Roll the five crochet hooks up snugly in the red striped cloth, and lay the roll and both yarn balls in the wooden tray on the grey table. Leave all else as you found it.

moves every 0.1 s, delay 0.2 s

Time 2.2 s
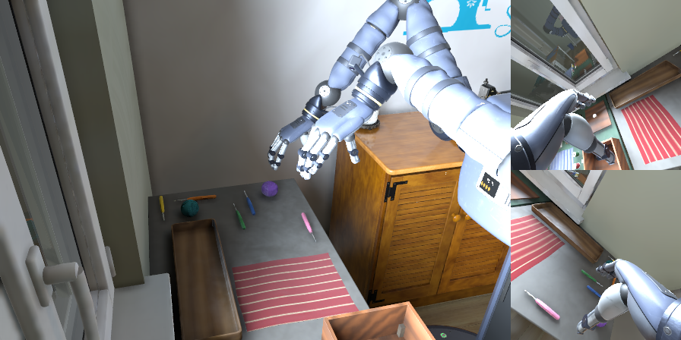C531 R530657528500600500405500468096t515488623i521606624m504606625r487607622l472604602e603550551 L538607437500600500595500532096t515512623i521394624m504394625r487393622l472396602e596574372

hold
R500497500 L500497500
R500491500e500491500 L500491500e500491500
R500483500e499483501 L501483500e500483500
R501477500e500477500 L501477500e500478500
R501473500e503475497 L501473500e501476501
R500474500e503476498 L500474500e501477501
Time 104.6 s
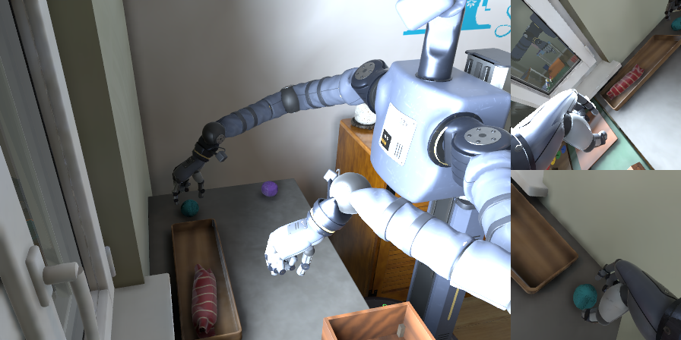C531 R449694536500600500411500455043t515507625i515587626m506543575r490541566l478539559e533635596 L517654412500600500600500497022t515479624i516427626m506457574r490460566l479461559e596610351

R500514500
R500508500
R501503500
hold
hold
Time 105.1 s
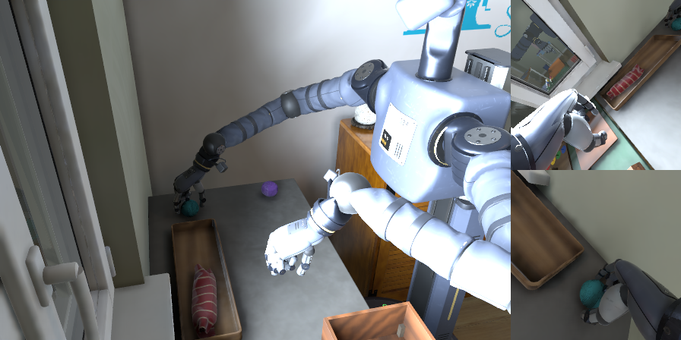C531 R448702536500600500411500455044t515506625i515588626m506543574r490541566l478539559e533638594 L517654412500600500600500497022t515479624i516427626m506457574r490460566l479461559e596610351

Rt500503500i500497500
Ri500496500
Rt500503500
Rt500503500i500496500
Ri500496500
Rt500503500i500496500
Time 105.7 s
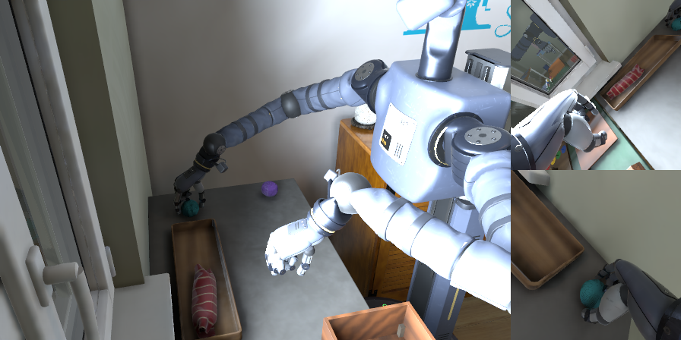C531 R449702536500600500410500455040t515508625i515584626m506543574r490541566l478539559e533638594 L517654412500600500600500497022t515479624i516427626m506457574r490460566l479461559e596610351

Rt500503500i500496500
Rt500503500i500495500
Rt500503500i500499500
Rt500504500
Rt500503499i500496499
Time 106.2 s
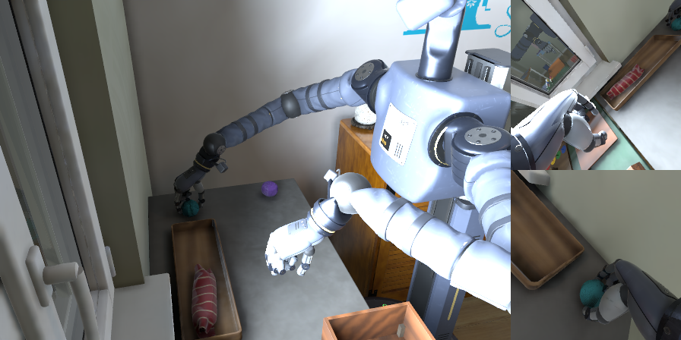C531 R449702536500600500410500455034t515512625i515579626m506543574r490541566l478539559e533638594 L517654412500600500600500497022t515479624i516427626m506457574r490460566l479461559e596610351

Rt500507499i500491499m500500498r500500498l501500498
Rt501510499i501487498m500500497r500500497
Rm500500497l501501497
Rt501513499i501488499m500500497r500500497
Rm500500497r500500497l501500498
Rm500500497l500500498
R500497500i501488498m500500497r500500497l500500498
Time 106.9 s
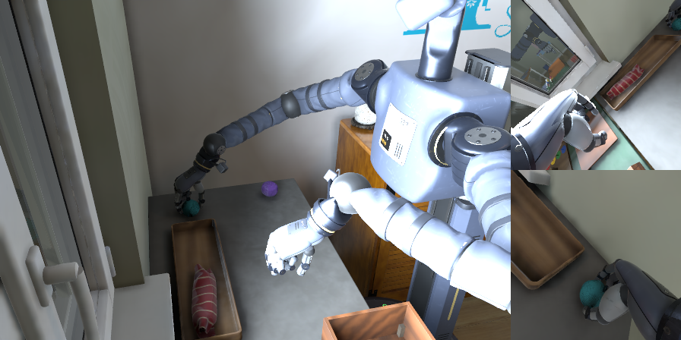C531 R449703536500600500410500455032t515513624i515577625m506543571r490541563l479540556e533638594 L517654412500600500600500497022t515479624i516427626m506457574r490460566l479461559e596610351

R500484500
R500469499m500500497r500501497l500501498
R502459491
R505457478499500501500m500500497r500501498l500501498e493487501
R509470461499500502500e489495492
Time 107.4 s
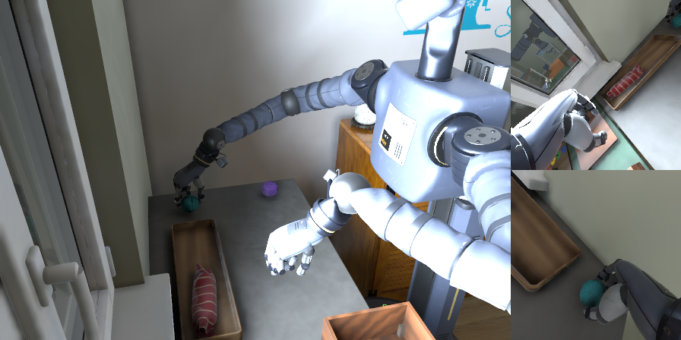C531 R449696536500600500410500455032t515514624i515577625m506543567r490541559l479540553e533636595 L517654412500600500600500497022t515479624i516427626m506457574r490460566l479461559e596610351

R512487447499500502500m500501498r500501498
R513501442499499503500 L500500500
R512509448498500503500
R509519464
R505526481499500501500
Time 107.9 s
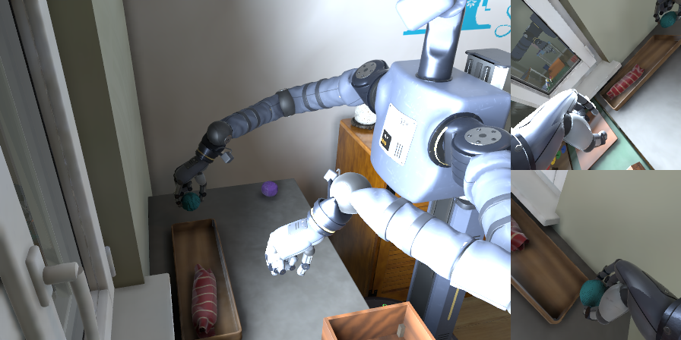C531 R453684514496600498411496455032t515514624i515577625m506544563r490542556l478541551e527636589 L517654412500600500600500497022t515479624i516427626m506457574r490460566l479461559e596610351

R502526492
R501524498
R500521500
R501519500
R500511500
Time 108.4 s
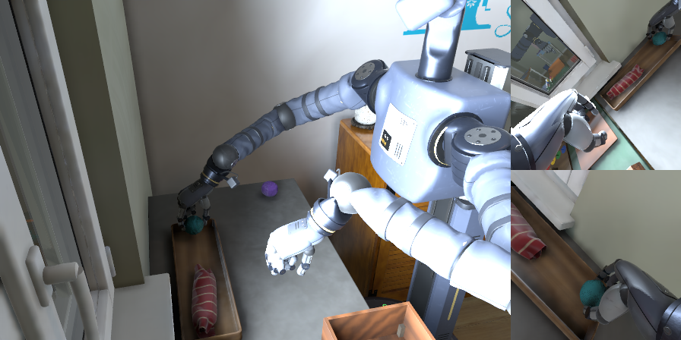C531 R456696503494600497411493455032t515514624i515577625m506544563r490542556l478541551e527644582 L517654412500600500600500497022t515479624i516427626m506457574r490460566l479461559e596610351

hold
hold
hold
Rt500506499i501494499
R500499500t499500500i500499500
R500498500t500498500i500501500
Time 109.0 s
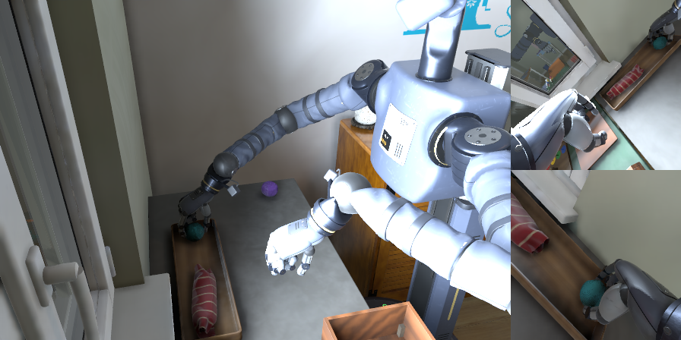C531 R456701503494600497411493455032t515514624i515577625m506544563r490542556l478541551e528646581 L517654412500600500600500497022t515479624i516427626m506457574r490460566l479461559e596610351

R500496500t500497500i500503500
R501488501t501497500i500504500
R501479501t500493500i500509500m500499503r500499502l500499502e496489506
R504470504t500490500i500513500m500500506r500497503l500499504
R509466510m500499508r500499506l500499503
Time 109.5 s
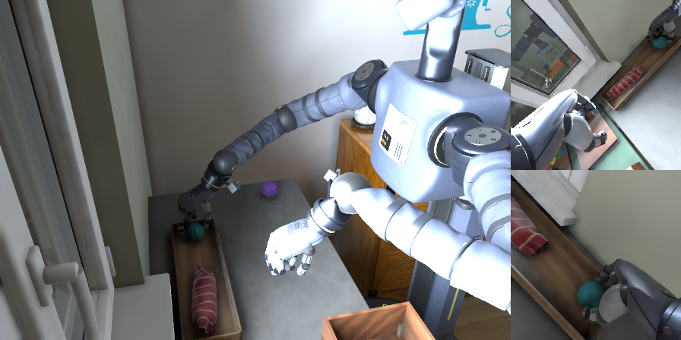C531 R456697503494600497411493455038t515510624i515581625m506544563r490542556l478541551e528645581 L517654412500600500600500497022t515479624i516427626m506457574r490460566l479461559e596610351

R520472522501500499500m500500506r500499504l501499505
R532483534m500500505r500500503
R539493542m500500503r500500502l501499504
R542499544501500498500r500500502l500500502
R542501544m500500501r500500502
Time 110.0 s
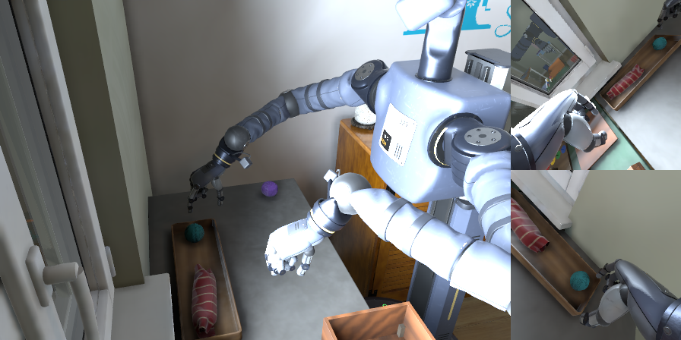C531 R467684515494600498411494456053t515500624i515593625m506544572r490540562l479539558e532637593 L517654412500600500600500497022t515479624i516427626m506457574r490460566l479461559e596610351

R542502544501499498500r500500502l500500501
R542502545500499498500r500500502
R542501545500500498500
R541501544501500498500
R540501541501500498500
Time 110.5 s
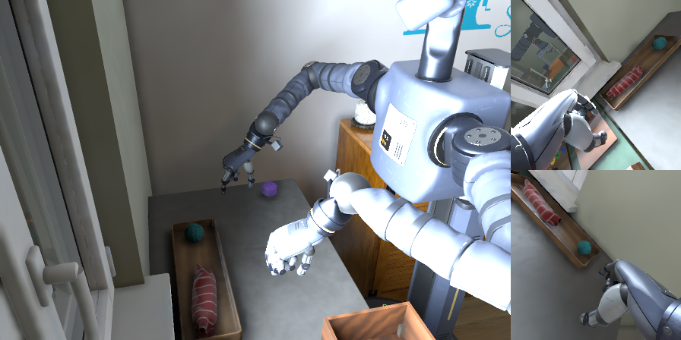C531 R489684539497600499411496455053t515500624i515593625m506543574r491540565l479539560e553620615 L517654412500600500600500497022t515479624i516427626m506457574r490460566l479461559e596610351

R535501537501500498500
R531501532500500498500e525459502
R526501527500500498500
R520500522
R512501512
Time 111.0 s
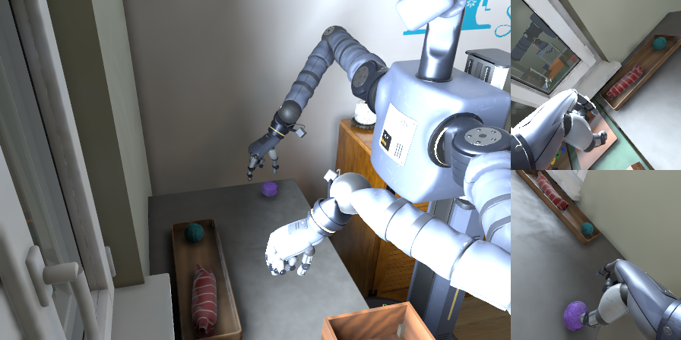C531 R509685559499600500411499455053t515500624i515593625m506543574r490540566l479539560e570592622 L518654412500600500600500497022t515479624i516427626m506457574r490460566l479461559e596610351

R504501504
hold
hold
R504513505t500504500i500496500
R507525509t500505500i500495500
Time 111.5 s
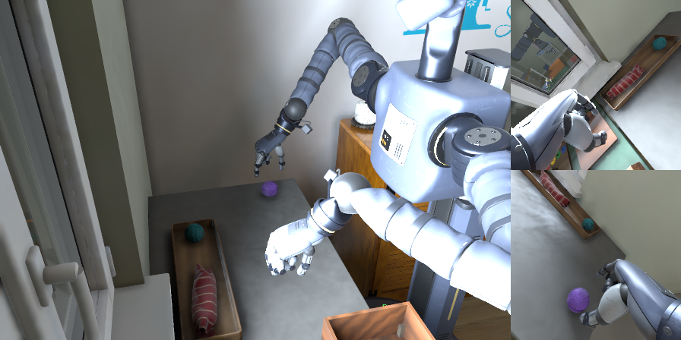C531 R513685563500600500411500455053t515500624i515593625m506543574r490540566l479539560e575586621 L517654412500600500600500497022t515479624i516427626m506457574r490460566l479461559e596610351

R506530507t500505500i500495500
R503530504t500505500i500495500
R501526502t500505500i500495500
R500520500t500505500i500495500
R500511499t500504500i500495500
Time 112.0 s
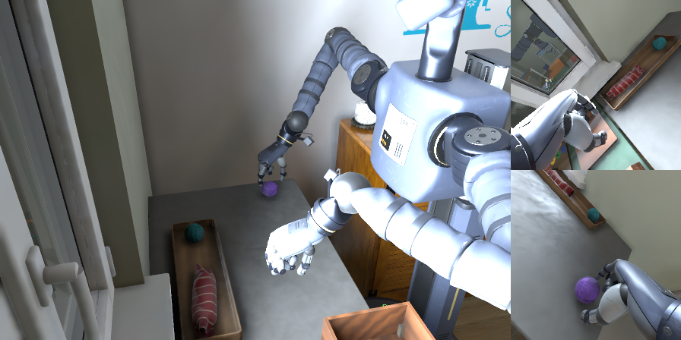C531 R516698566500600500411500455044t515506624i515586625m506543574r490540566l479539560e573593622 L517654412500600500600500497022t515479624i516427626m506457574r490460566l479461559e596610351

Rt500504500i500495500
Rt500504500i500495500
Ri500495500
Rt500503500i500495500
Rt500499500i500499500
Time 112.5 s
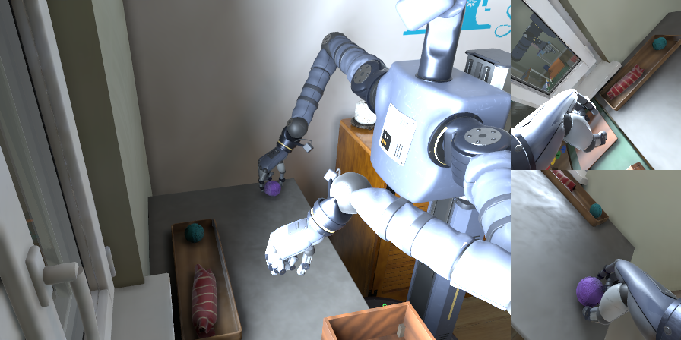C531 R515702566500600500411500455034t515512624i515579625m506543574r490540566l479539560e571597622 L518654412500600500600500497022t515479624i516427626m506457574r490460566l479461559e596610351

Rt500504500i500496500l500500499
Rt501509499i501492499m500500497r500500498l500500498
Rt501512499i501489499r500500497l501500497
Rm500500497
Rt501513499i501488498m500500497r500500497l501501497
Ri501488498m500500497r500500497
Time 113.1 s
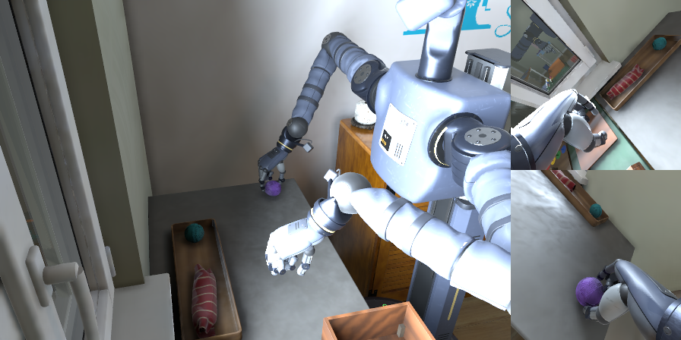C531 R515702566500600500411500455031t515514624i515577625m506544572r491540564l479539558e571597622 L517654412500600500600500497022t515479624i516427626m506457574r490460566l479461559e596610351

R501498500m500500497l500500498
R500485500m500500497r500500497l500500498
R499470499
R496460493m500500497r499501497l500501498
R490458484
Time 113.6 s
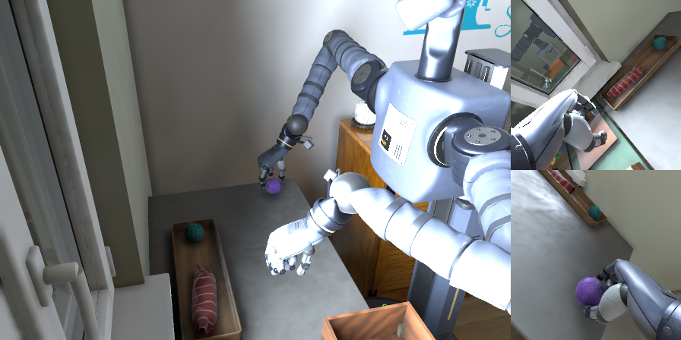C531 R515698566500600500411500455030t515514625i515576625m506544567r491540560l479540554e572595622 L517654412500600500600500497022t515479624i516427626m506457574r490460566l479461559e596610351

R479470470
R470485457499500501500t500513498m500501498r500501499l500501498
R466495451
R465499450
R465500448500500502500r500501499
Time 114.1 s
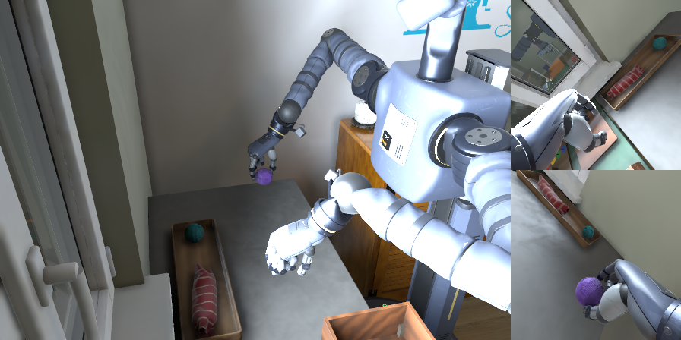C531 R505683551499600499411499455031t515515624i515576625m507544564r490541557l478541552e569594622 L518654412500600500600500497022t515479624i516427626m506457574r490460566l479461559e596610351

R465500448
R465500449499500502500e457549466
R465500449
R465500449499500502500
R466501449
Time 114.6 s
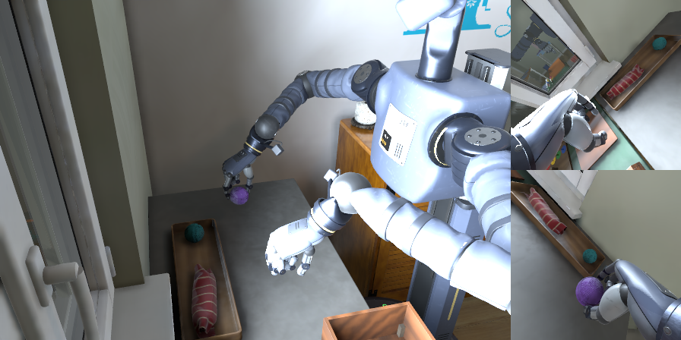C531 R486683524498600498411497455031t515515624i515576625m506545563r490542556l478542551e547627610 L517654412500600500600500497022t515479624i516427626m506457574r490460566l479461559e596610351

R466501449499500502500
R466501449
R468505453500500502500
R472511460
R482519473499501502500
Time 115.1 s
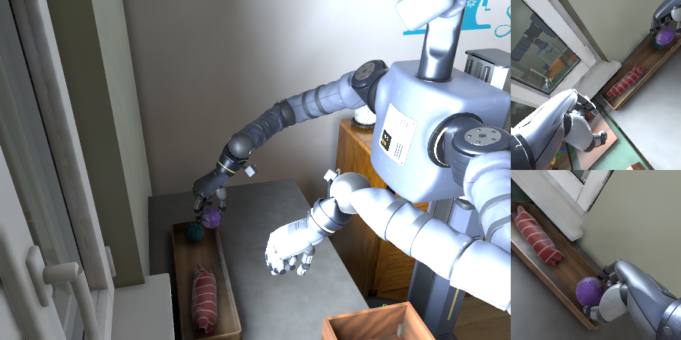C531 R467684496496600497411495455031t515515624i515576625m506545563r490542556l478542551e527642584 L517654412500600500600500497022t515479624i516427626m506457574r490460566l479461559e596610351

R491525486e499508485
R497527496
R498523501
R500521501
R500518501
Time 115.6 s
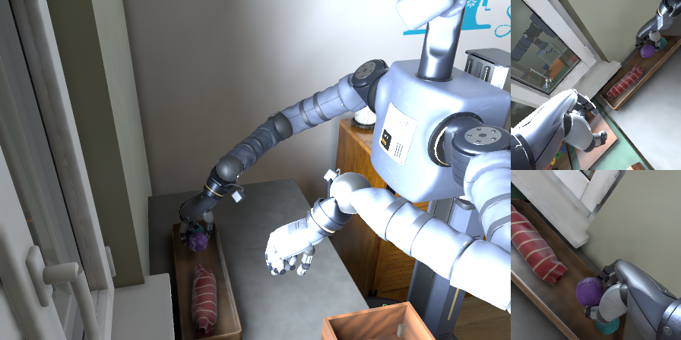C531 R460695485494600497411494456031t515515624i515576625m506545563r490542556l478542551e522647569 L517654412500600500600500497022t515479624i516427626m506457574r490460566l479461559e596609351

R500511501
hold
R501500500
hold
Rt501509499i501491499r500501500
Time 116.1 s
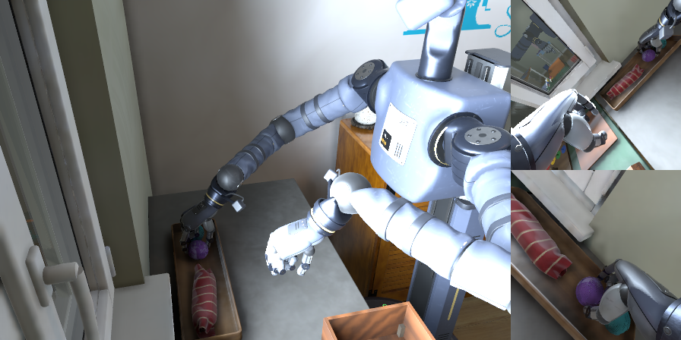C531 R460701485494600497411493456031t515515624i515576625m506545563r490542556l478542551e524650569 L517654412500600500600500497022t515479624i516427626m506457574r490460566l479461559e596610351

R500499500t500503500i500497500
Rt500499500i500501500r500499500
R500498500t500498500i500502500r500499500
R500496500t500497500i500503500
R500487500t500496500i500504500
R500476500t500489500i500512500m500499505r500500503l500499503
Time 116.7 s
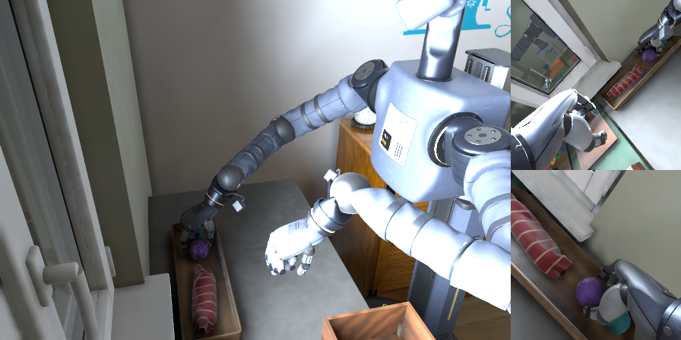C531 R460701485494600497411493456034t515513624i515578626m506545563r490542556l478542551e524650569 L517654412500600500600500497022t515479624i516427626m506457574r490460566l479461559e596610351

R501465501t500491500i500511500m500498507r500499503
R505457501m500499509r500499507l501498506
R516452503m500500506l500499503e493482511
R527451505m500501504
R535459508r500500502l500500502
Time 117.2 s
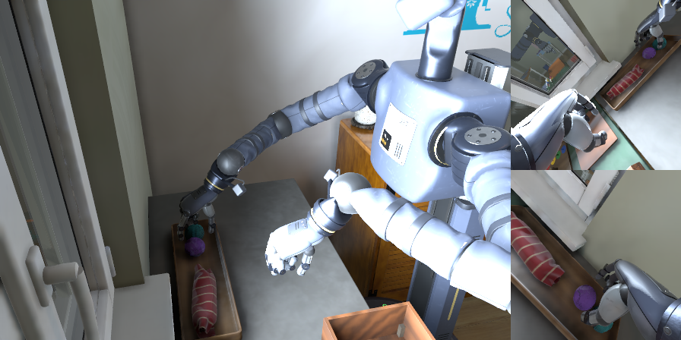C531 R461686486494600497411493456049t515503624i515590626m507543570r490541560l478540554e522645571 L517654412500600500600500497022t515479624i516427626m506457574r490460566l479461559e596610351

R538469508r500500502
R534477507m500500501
R526483506r500500502l500500502
R515490503
hold
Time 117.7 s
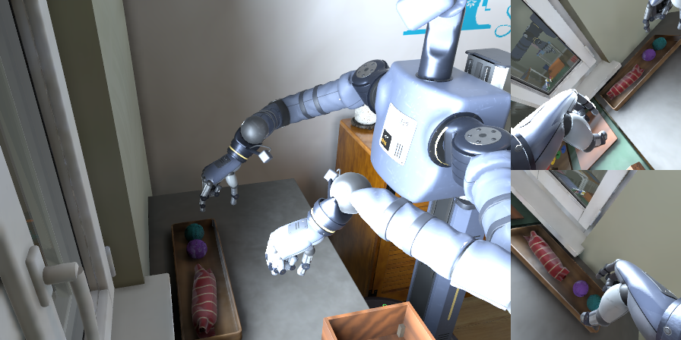C531 R478666489493600497411492456050t515502624i515591626m506544574r490540565l478539558e522639578 L518654412500600500600500497022t515479624i516427626m506457574r490460566l479461559e596610351

hold
hold
hold
hold
hold
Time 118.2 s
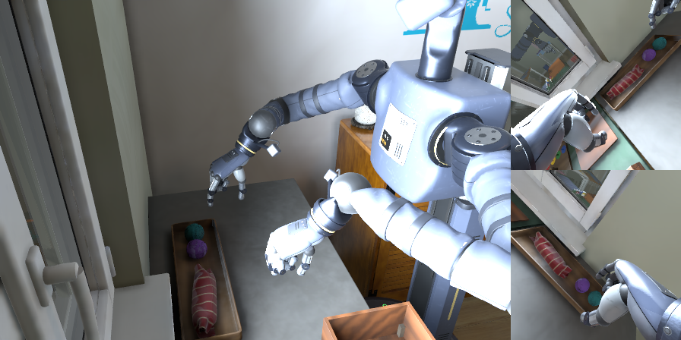C531 R482663490494600497411493456050t515502624i515591626m506544574r490540566l478539559e522639579 L517654412500600500600500497022t515479624i516427626m506457574r490460566l479461559e596610351

hold
hold
hold
hold
hold
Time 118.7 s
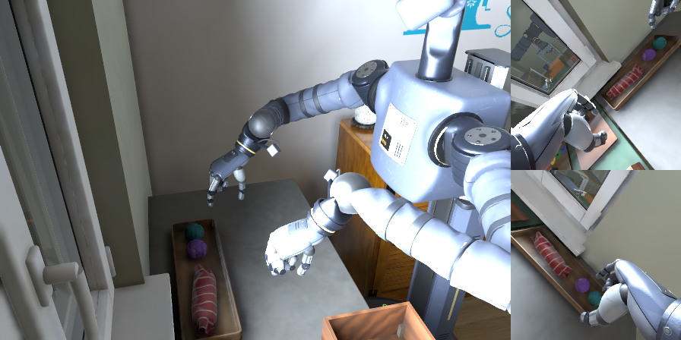C531 R482663490494600497411493456050t515502624i515591626m506544574r490540566l478539559e522639579 L517654412500600500600500497022t515479624i516427626m506457574r490460566l479461559e596610351

hold
hold
hold
hold
hold
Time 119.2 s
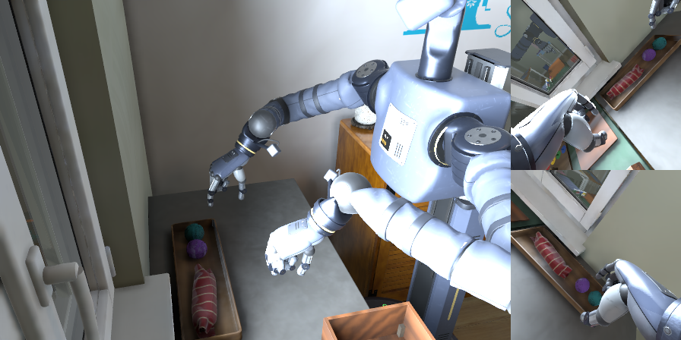C531 R482663490494600497411493456050t515502624i515591626m506544574r490540566l478539559e522639579 L517654412500600500600500497022t515479624i516427626m506457574r490460566l479461559e596610351

done
